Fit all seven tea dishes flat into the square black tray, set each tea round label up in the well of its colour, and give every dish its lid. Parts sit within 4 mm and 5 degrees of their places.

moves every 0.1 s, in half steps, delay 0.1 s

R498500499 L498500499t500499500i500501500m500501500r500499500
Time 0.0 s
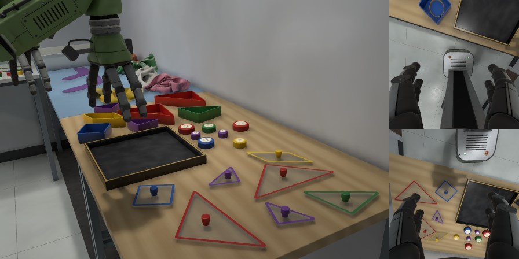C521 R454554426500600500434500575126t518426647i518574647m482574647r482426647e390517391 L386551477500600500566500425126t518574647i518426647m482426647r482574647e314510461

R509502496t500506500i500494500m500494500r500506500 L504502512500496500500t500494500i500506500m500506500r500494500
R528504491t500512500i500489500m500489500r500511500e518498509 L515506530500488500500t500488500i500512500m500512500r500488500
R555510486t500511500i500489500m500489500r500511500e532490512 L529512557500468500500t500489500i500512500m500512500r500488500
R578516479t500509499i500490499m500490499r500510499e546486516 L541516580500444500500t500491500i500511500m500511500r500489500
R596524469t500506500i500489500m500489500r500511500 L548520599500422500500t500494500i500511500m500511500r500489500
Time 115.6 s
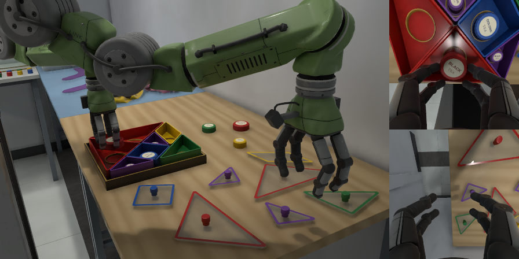C521 R544577384500600500454500589064t518460647i518540647m482540647r482460647e469527398 L432593472500600500544500410050t518532647i518466647m482476645r482524645e364526507

L503530499t500488497i500518496m500507498r500493498
L503536499499498502500t500490498i500515497m500500501r500500501
L500536500t500493499i500511498m500494502r500506502
L497530501500500500500t500494499i500509498m500492502r500508502
L497522501t500495499i500507499m500492502r500508502
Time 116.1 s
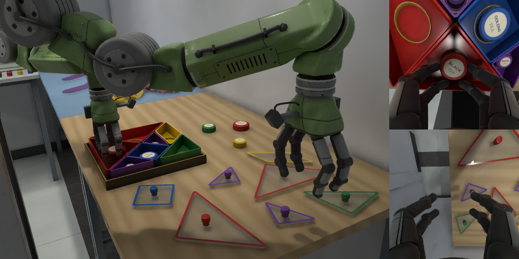C521 R544577384500600500454500589064t518460647i518540647m482540647r482460647e469527398 L433600472499600500545500411050t518532647i518466647m482481645r482519644e365528506

Lt500496499i500506499m500494501r500506501
Lt500494499i500509499m500499500r500501500
L498500499t500491499i500513498m500505499r500495499
Lt500487497i500518496m500510497r500490497
Lt500490498i500515497m500507498r500493498
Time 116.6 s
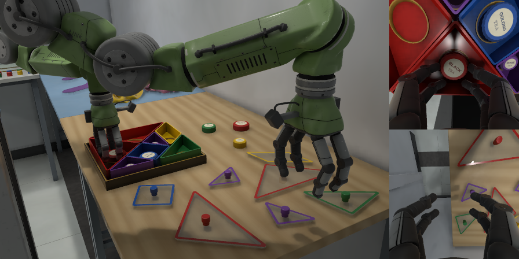C521 R544577384500600500454500589064t518460647i518540647m482540647r482460647e469527398 L433603472499600500545500410050t518532647i518466647m482477645r482522645e365529506

Lt500497499i500505499m500499500r500501500
Lt500501500i500499500m500492502r500508502
Lt500502500i500498500m500491502r500509502
Lt500502500i500498500m500493501r500507501
Lt500503500i500498500m500495500r500505500
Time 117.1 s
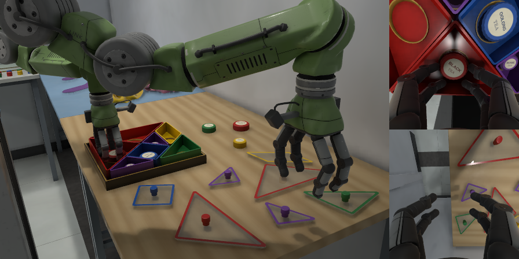C521 R544577384500600500454500589064t518460647i518540647m482540647r482460647e469527398 L433603472499600500545500410054t518534647i518464647m482475645r482525645e365529506

Li500498500
Lt500501500i500499500m500494501r500507501
L497498501t500499500i500501500m500494501
L497488501i500502500m500495501r500505501
L500476500
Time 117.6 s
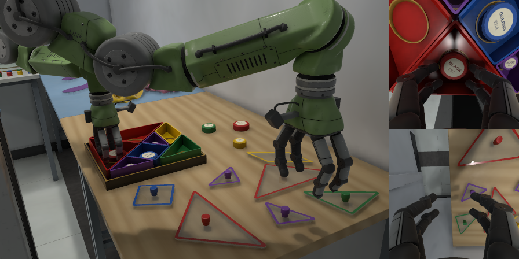C521 R544577384500600500454500589064t518460647i518540647m482540647r482460647e469527398 L433602472499600500545500410057t518536647i518463647m482467646r482533646e365529506

Re500498500 L500464500i500502500m500498500r500502500e497504501
L497458501e497506501
Re500498500 L498458499e499508502
L498464499
L498480499
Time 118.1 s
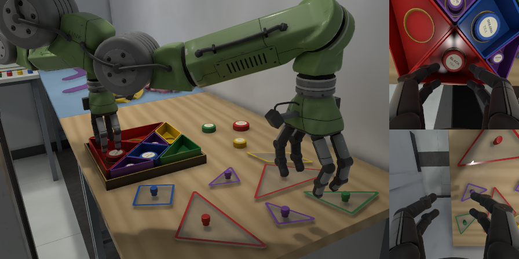C521 R544577384500600500454500589064t518460647i518540647m482540647r482460647e469526398 L433593472500600500545500410054t518535647i518465647m482465646r482535646e364529506

hold
hold
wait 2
R498500521 L519496498t500494500i500506500m500505500r500495500
R494504546501498498500 L541492494500498500500t500488500i500511500m500511500r500489500
R491508579505498496500 L570490491500494500500t500495500i500505500m500505500r500495500
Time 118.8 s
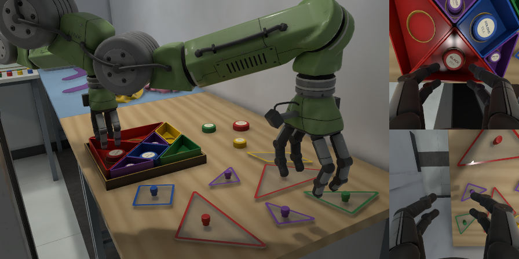C521 R544577385500600500454500589064t518460647i518540647m482540647r482460647e469526398 L434591471499600500545500410052t518534647i518466647m482466646r482534646e365530505

R491510601508496493500 L591490493500490500500t500495499i500507499m500507499r500493499
R490510621510496489500 L604488515500488500500t500497500i500503500m500502500r500498500
R490510630511494488500 L605486545501486498500t500496500i500504500m500504500r500496500
R487512635512494486500 L592486579501484498500t500496499i500505499m500505499r500495499
R486512637514492485500 L571486602501482498500t500499500i500502500m500501500r500499500
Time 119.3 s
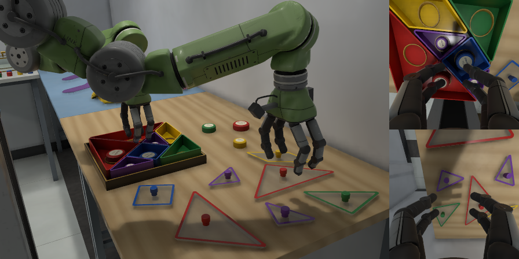C521 R542580411507600506451499587064t518460647i518540647m482540647r482460647e462531404 L457588474499600500552500415033t518524647i518475647m482475646r482526646e384534494

R484512636515492483500 L554488618501482498500t500497499i500503499m500502499r500498499
R486510637516492481500 L543488623501482498500t500494499i500508498m500507499r500493499
R487510635516492481500 L534488626503480499500t500501500i500499500m500500501r500500501
R489510636516492481500 L525488627503478499500i500497501
R487512635515492480500 L510488629503480499500
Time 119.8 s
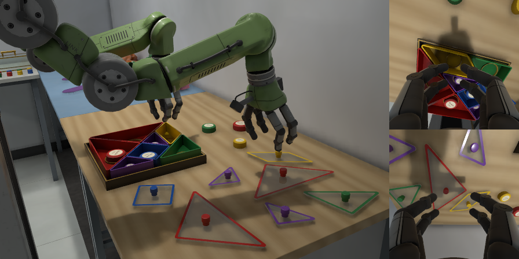C521 R539583447521596518445497583064t518460647i518540647m482540647r482460647e456537409 L472585503499600499566500424021t518519646i518482645m482480645r482520645e398533491

R487512635515492480500 L496488631503480499500
R487512635515492480500 L482488628503480499500
R489512636515492480500 L469488626503480499500
R489512636515492480500 L455488623503480499500
R487512635515494480500 L445488620503480499500
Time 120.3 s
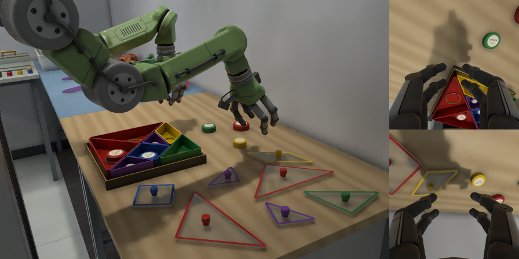C521 R537586482534589530439497579064t518460647i518540647m482540647r482460647e456540415 L471582536500600499578499438030t518523646i518477646m482477647r482523647e406531497

R488510633514494482500 L437488614503480499500
R490512634511494483500 L432488611504482502500
R492516631510494485500 L426490606504484502500
R491524623509494487500e522470574 L423490602502484501500e502500544
R493540588507496490500 L424490591502486501500
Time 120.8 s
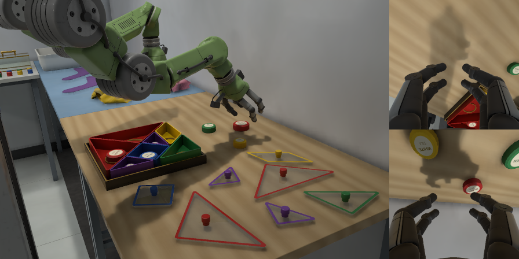C521 R534590517545580540435499576064t518460647i518540647m482540647r482460647e461538430 L456579567500600499587500452030t518523646i518477646m482477647r482523647e408528507

R494552551 L431490577502490501500
R497550519 L448492554502492501500
R501534503 L464492535
R500520496501500498500 L481494515502498501500
L492496503
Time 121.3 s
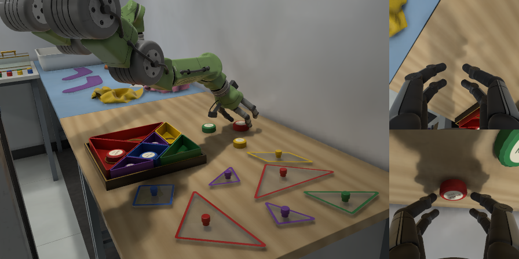C521 R533601531547577542433500575064t518460647i518540647m482540647r482460647e464534440 L440578585500600499591499460030t518523646i518477646m482477647r482523647e408527516

hold
hold
hold
hold
R502498496 L502498496
R503496495 L503498495
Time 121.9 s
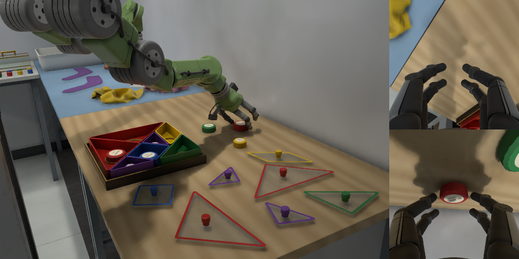C521 R533602531548577543433500575064t518460647i518540647m482540647r482460647e464534440 L439577586500600500592500460030t518523646i518477646m482477647r482523647e407527516

hold
hold
hold
R498502499t500503500i500497500m500497500r500503500
R500504500t500508500i500492500m500492500r500508500
Rt500502500i500497500m500497500r500503500
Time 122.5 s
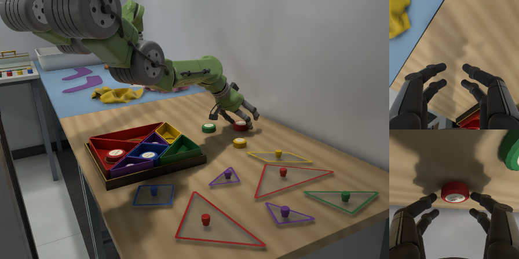C521 R534602531548577543433500575063t518460647i518539647m482539647r482460647e464534440 L440577586500600500592500460030t518523646i518477646m482477647r482523647e408527516

Rt500506499i500491498m500491498r500509498
Rt500511498i500484497m500485497r500515497
Rt500513497i500481496m500482496r500518496
Ri500483496
Rt500515497i500481496m500491498r500509498
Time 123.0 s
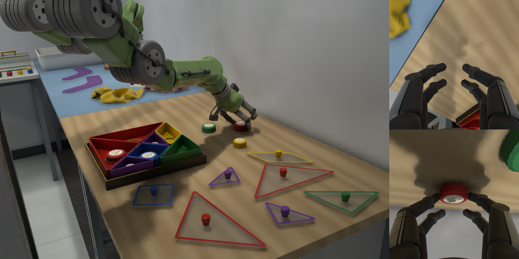C521 R534603531548577543433500575050t518466646i518532646m482523644r482477644e464534441 L440577586500600500592500460030t518523646i518477646m482477647r482523647e408527516

hold
R499494497t500514497i500482496m500498500r500502500
R499476497t500511498i500483497m500502501r500498501
R497450496t500509499i500486498m500506502r500494502
R486424493502498501500t500507499i500489498m500508502r500492502
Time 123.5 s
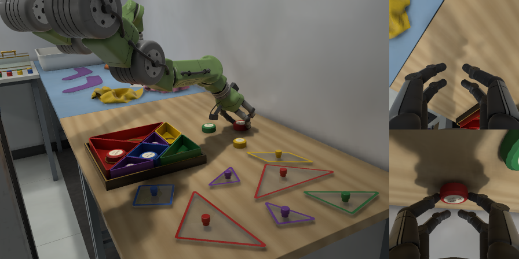C521 R534601531548577543433500575050t518467646i518533646m482515643r482485643e464534440 L440578586500600500592500460030t518523646i518477646m482477647r482523647e408527516

R464414486502494501500t500506499i500491498m500507502r500492502
R424436472500492500500m500505501
R388466460498490499500t500509499i500487498m500499500r500501500
R367490452498490499500t500512497i500482496m500493498r500507498
R365496451500488500500t500514497i500480495m500491497r500509497
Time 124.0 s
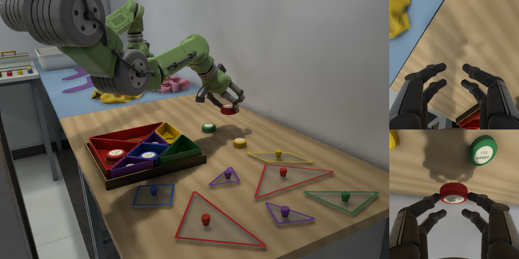C521 R520586526546577545430500571051t518467647i518533647m482523645r482476645e455538429 L440578586500600500592500460030t518523646i518477646m482477647r482523647e408527516

R365502451500488500500t500513497i500482496m500494498r500506498
R365502453500488500500t500511498i500484497m500501500r500500501
R365502453500488500500t500508499i500487498m500505502r500495502
R365502451499486502500t500507499i500490498m500508502r500493502
R365502451502486501500t500506499i500491499m500507502r500493502
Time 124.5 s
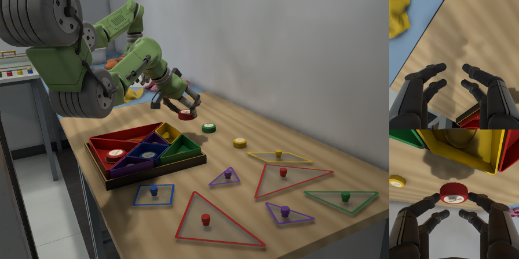C521 R485585514541577549423501564050t518467647i518533647m482518644r482482644e442542408 L440577586500600500592500460030t518523646i518477646m482477647r482523647e408527516

R366502454502488501500t500505499i500492499m500506501r500494501
R373506455500490500500t500508498i500489498m500501500r500499500
R388510460500492500500t500510498i500485497m500495499r500505499
R421520471t500513497i500481495m500491497r500509497
R453526483i500480495m500491497r500509497
